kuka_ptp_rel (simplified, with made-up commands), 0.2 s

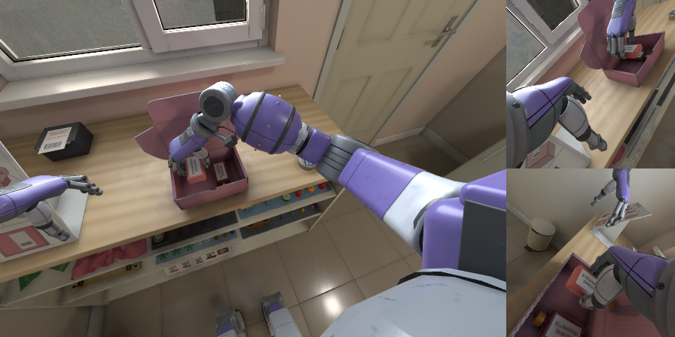R joints 65 20 -54 93 69 -75 -39, 454 44 969, 11 0 -99, -3 100 0, 45, tips 15 16 124, 20 76 125, 4 76 126, -12 76 122. L joints 49 92 -50 130 68 -42 22, 376 291 1012, 0 0 -100, -91 42 0, 88, tips 15 4 124, 21 -99 126, 4 -98 126, -12 -99 122. Torso joints 505. Base. Head -18 54. Camera 111 -23 1390, 56 -18 -81, -31 -95 0

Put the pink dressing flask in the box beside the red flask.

R: PTP_REL {A1 -0.80, A2 0.02, A3 -0.25, A4 -0.52, A5 -0.40, A6 0.83, A7 -0.76}
R: GRIP(29.9)
L: PTP_REL {A1 0.04, A2 -0.10, A3 0.04, A4 0.06, A5 -0.11, A6 -0.16, A7 0.13}
L: GRIP(87.5)
